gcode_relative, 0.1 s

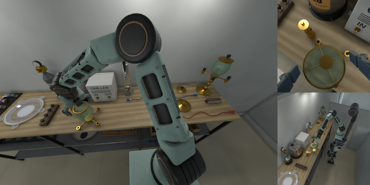R 377 476 174, 25 25 -94, 73 -68 2, 122. Base. Head -5 47. Camera 0 128 685, 68 -6 -73, -9 -100 0

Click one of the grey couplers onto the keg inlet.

G91 G1 X0.0 Y0.0 Z0.0 A0.0 B0.0 C0.0 S125.1
